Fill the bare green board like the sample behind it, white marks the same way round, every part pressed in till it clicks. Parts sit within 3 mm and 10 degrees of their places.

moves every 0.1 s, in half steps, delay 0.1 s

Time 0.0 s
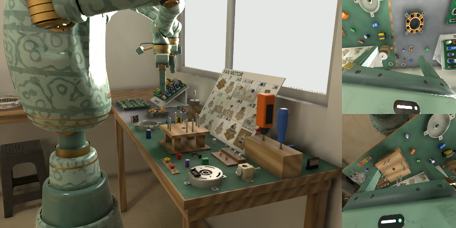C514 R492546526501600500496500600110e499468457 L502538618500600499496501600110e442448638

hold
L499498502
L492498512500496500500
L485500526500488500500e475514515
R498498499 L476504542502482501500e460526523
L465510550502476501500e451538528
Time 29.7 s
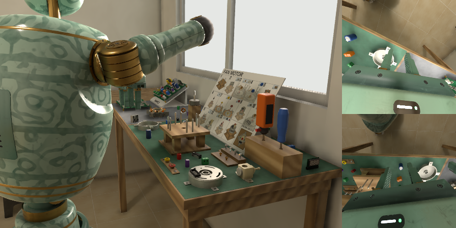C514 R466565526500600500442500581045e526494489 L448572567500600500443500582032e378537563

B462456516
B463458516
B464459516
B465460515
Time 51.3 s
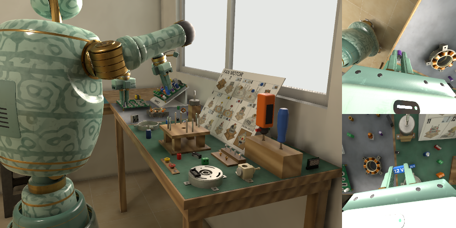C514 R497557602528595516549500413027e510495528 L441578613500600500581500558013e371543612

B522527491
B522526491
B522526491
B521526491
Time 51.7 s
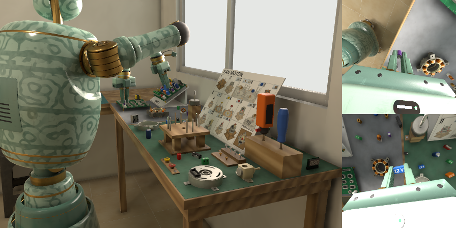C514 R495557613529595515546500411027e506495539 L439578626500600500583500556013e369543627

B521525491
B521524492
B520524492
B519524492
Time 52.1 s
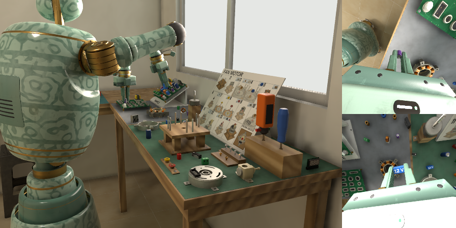C514 R494557624529595514544500410027e503495549 L438578638500600500584500554013e368543641

B519524492
B519523492
B519522492
B518521492
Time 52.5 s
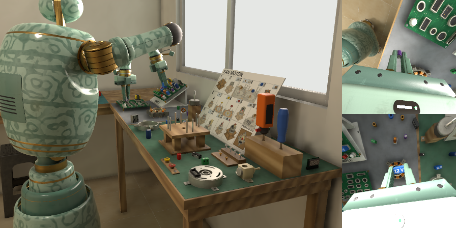C514 R492557633529595514542500409027e501495556 L437578648500600500585500552013e368543650

B517521493
B516520493
B516520493
B516519494
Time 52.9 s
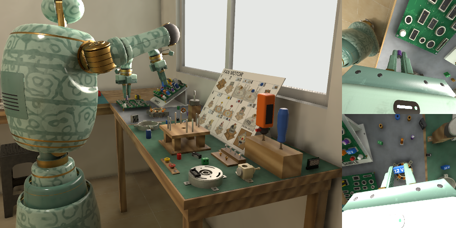C514 R492557642530595513540500408027e498495567 L437578659500600500587500550013e367543665

B515518494
B514517494
B514516494
B513516495
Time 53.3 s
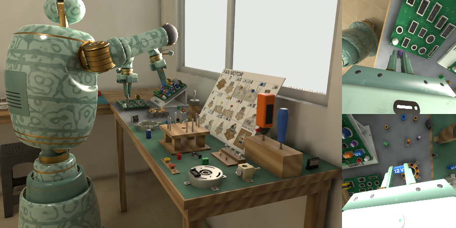C514 R491557650530595512538500407027e496495574 L437578668500600500588500548013e367543675

B512515495
B511514495
B511513496
B510512496
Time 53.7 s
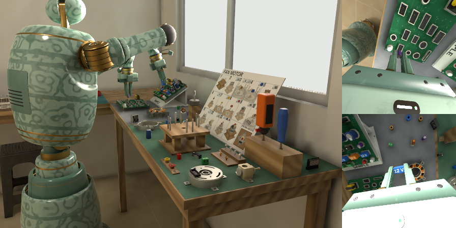C514 R491557656530595512537500407027e494495581 L437578675500600500588500547013e367543683

B509511496
B508510496
B508509497
B507509498
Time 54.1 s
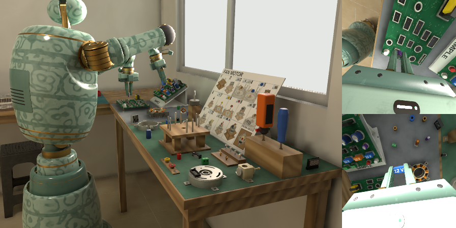C514 R491557660530595512535500407027e493495585 L437578680500600500589500546013e368543688

B506508498
B505506497
B504505498
B504504499
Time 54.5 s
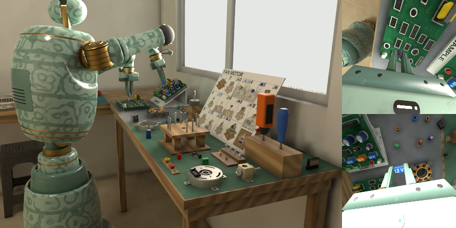C514 R491557663530595511535500406027e493495588 L437578683500600500589500545013e368543692

B503503499
B502503499
hold
hold
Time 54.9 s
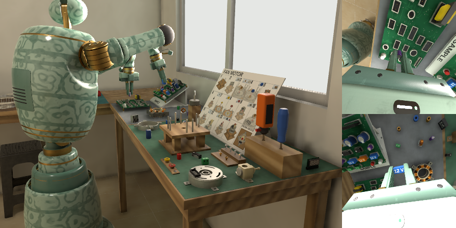C514 R490557664530595511535500406027e492495589 L437578684500600500589500545013e368543694

hold
L505500494500522500500
L510502489500544500500
L513502486500562500500e515504492
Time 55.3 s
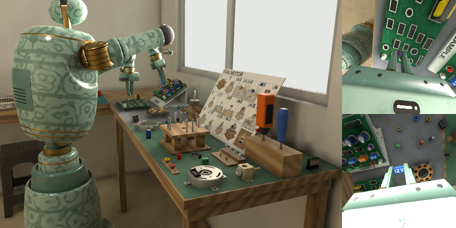C514 R490557664530595511535500406027e492495589 L438579683500600500595500530013e369544692

L516504485500572500500
L517504483500576500500e517504488
L517504482500578500500e518506486
L517502483500578500500e517502488
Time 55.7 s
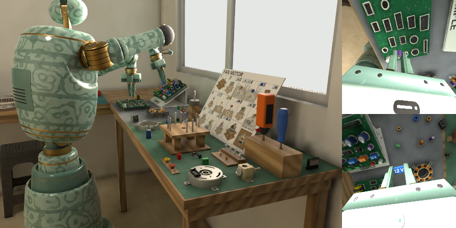C514 R491557664530595511535500406027e492495589 L442580680500600500596500474013e373545690

L517504483500578500500e517504488
L517504483500578500500e518506486
L517508483500578500500e516506485
L516510485500572500500e515514483
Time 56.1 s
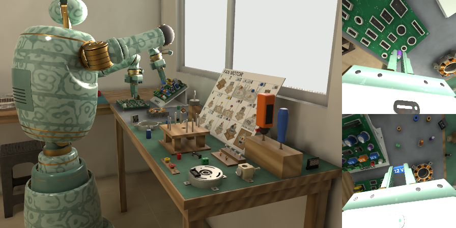C514 R491557664530595511535500406027e492495589 L445581676500600500565500424013e377546687

L513514486500564500500e513516482
L510522489500548500500e505512489
L506524492500530500500
L502516496500514500500
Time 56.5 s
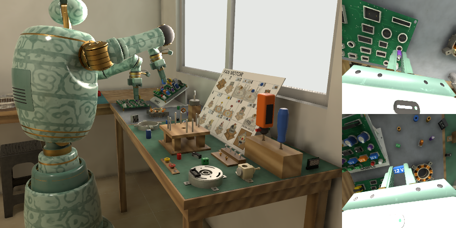C514 R490557664530595511535500406027e493495589 L448586674500600500533500406013e379549684

hold
hold
hold
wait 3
L498508499500502500500
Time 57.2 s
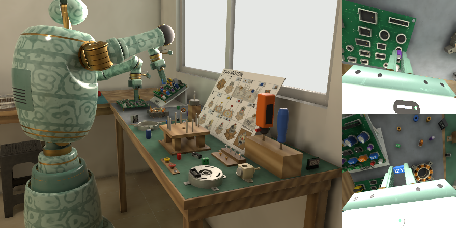C514 R491557664530595511535500406027e493495589 L448586674500600500532500405013e379550683

L497518501500504500500
L496522500
L495520497
L495516496
